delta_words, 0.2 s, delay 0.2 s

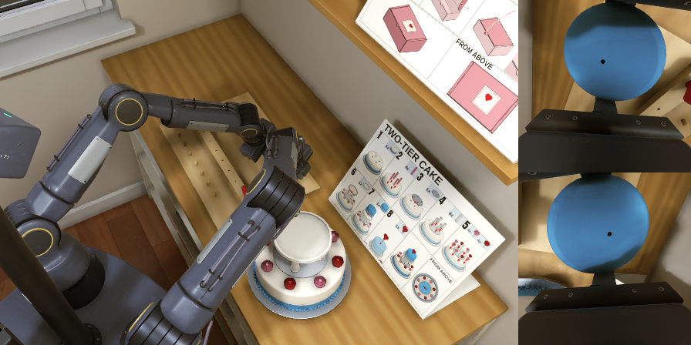R 102 1148 901, 24 93 29, 59 -38 72, 0. L 9 1146 979, 24 93 30, -57 38 -73, 0. Base. Camera 1238, -1 78 62, 100 1 0

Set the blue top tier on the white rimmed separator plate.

R left 30 up 70 near 40 tipaway 0 open 1 L left 18 up 70 near 51 tipaway 0 open 1 B500500500
